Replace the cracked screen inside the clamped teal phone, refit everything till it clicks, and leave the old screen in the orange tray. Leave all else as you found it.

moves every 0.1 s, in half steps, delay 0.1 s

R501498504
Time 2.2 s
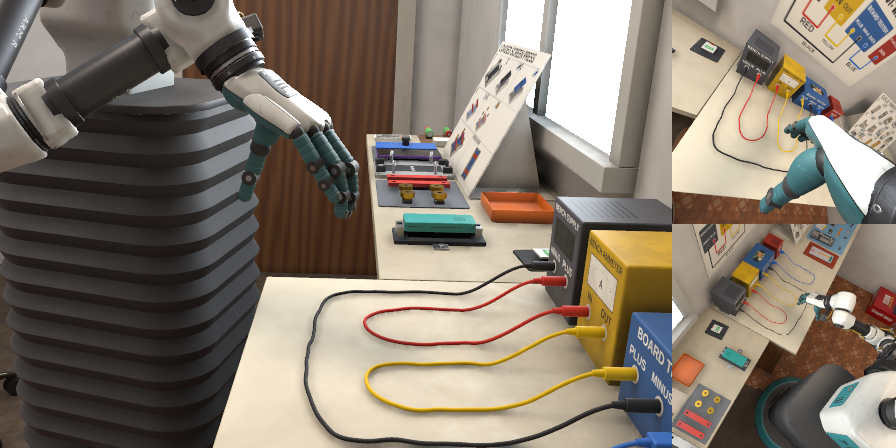C518 R487546431500600500595500470096t515488623i521606624m504606625r487607622l472604602e393535430

R501492504
R503482504e500484500
R504466502e503478510
R504450502e502464512
R501442504e502452502
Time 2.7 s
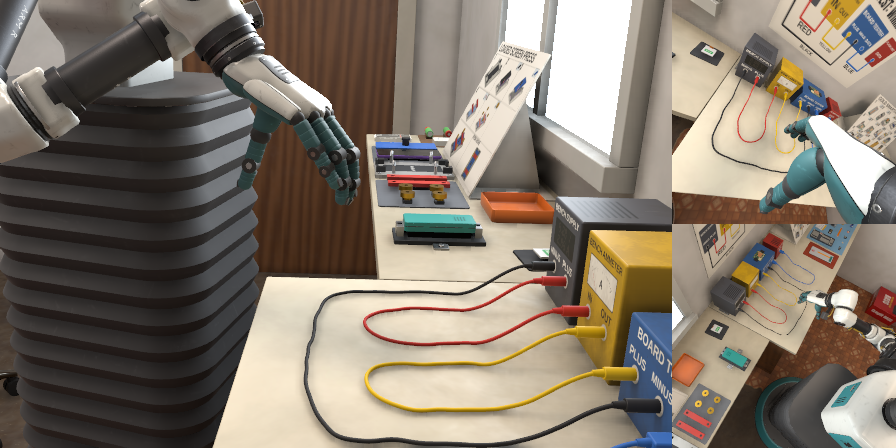C518 R487541431500600500595500470096t515488623i521606624m504606625r487607622l472604602e394533431

R501442504e500450498
R502448502e500454500
R502456502e499460508
R501456504e499460508
R501456504e499458506
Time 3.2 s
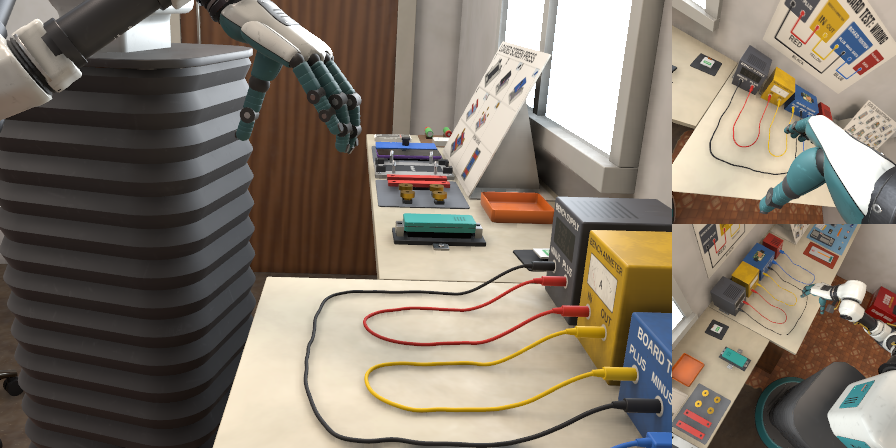C518 R487528431500600500595500470096t515488623i521606624m504606625r487607622l472604602e395522432

R504456502e499458506
R504456502e498456504
R503458504e495458505
R501470504e493464511
R502484502
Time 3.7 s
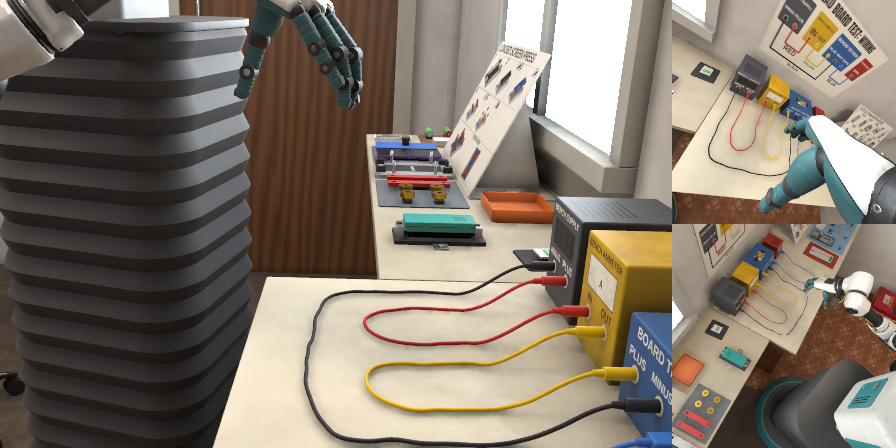C518 R487517432500600500595500470096t515488623i521606624m504606625r487607622l472604602e396513435

hold
hold
hold
R503494504
hold
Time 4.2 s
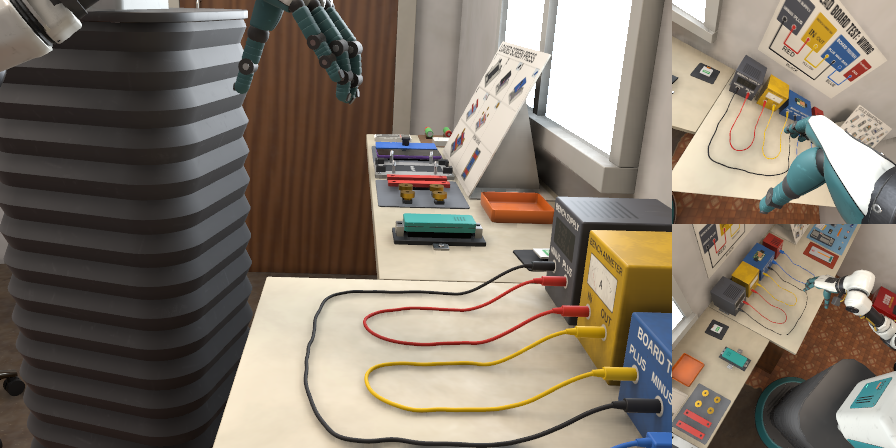C518 R487517431500600500595500470096t515488623i521606624m504606625r487607622l472604602e395510436

hold
Ri498500500m500487500r500495501
Ri496500500m500461491r500472499l501485506
Ri495500500m501443468r501440477l505454502
Rm502453453r502441452l507437478
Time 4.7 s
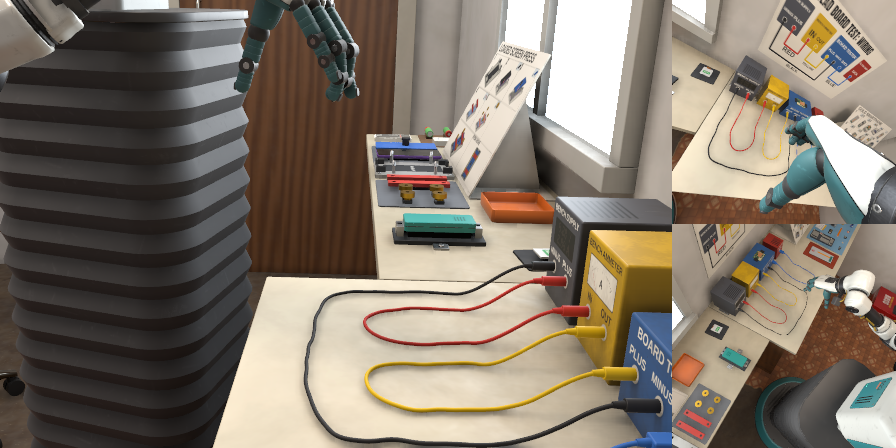C518 R487516431500600500595500470089t515488623i518605624m504579622r487589622l472596606e396511436

Ri498500500m502476459r505465447l506452454
Rr503492467l505480457
Rr500499491l501498478
Rr500500498l501500496
R504502502500496502500t500509501i499491501r499500498l500501497
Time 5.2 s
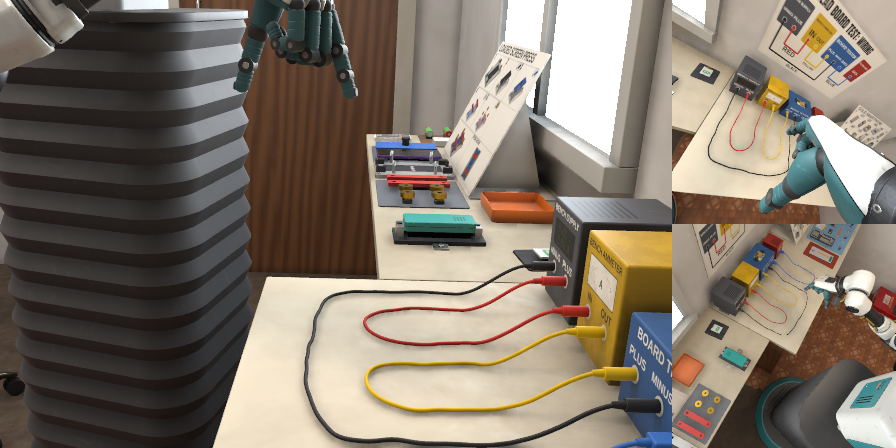C518 R487516431500600500595500470072t515488623i516605624m506543575r491540569l479538562e396511436

R506516501499488506500t500512501i499489501
R510528501499480512500t500513501i500487501
R514536502498472514500t500510497i500487491
R514540504498466516500t500511491i500487486
R514540504498464514500t500511486i500495492
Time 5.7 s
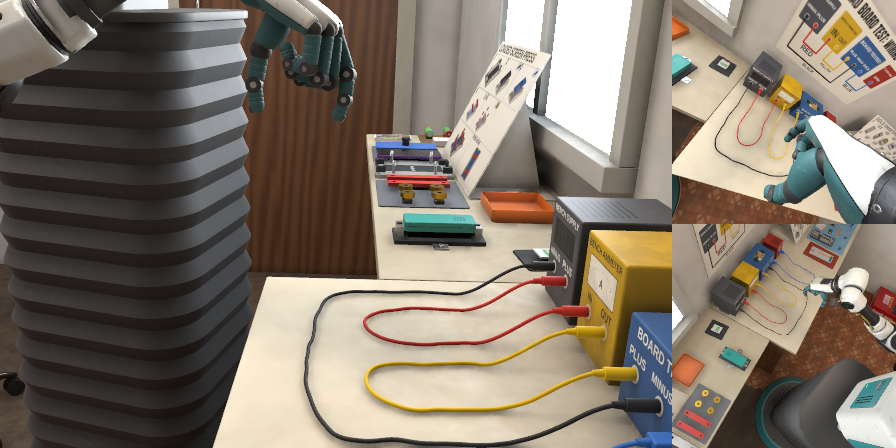C518 R488523431492600499599508486045t515504623i515586621m506543575r490540566l479539560e399513438

R513538508500464512500t499503495i500497493
R513538510503462508500t500503493
R514538514503462506500t500502499i501496497m500500499r500500499
R514536516503462506500t500502496i500500498m500501500r501500500
R516536520503462504500t500501497
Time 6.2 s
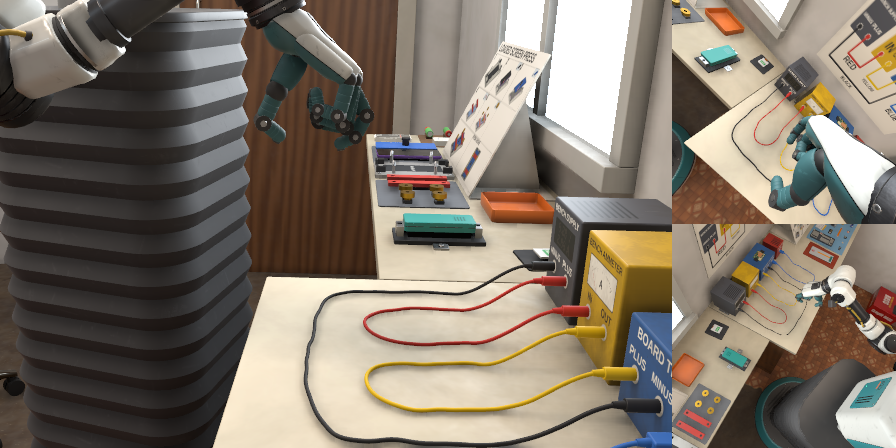C518 R491534433484599496597517519033t515513612i515579611m506543574r490540566l479539560e405516442

R515538522506462503500t500500498
R517536522506464499500r499500500
R517536524508464497500m500499500r499500500
R517534526509464495500i500500501
R517534526509462495500
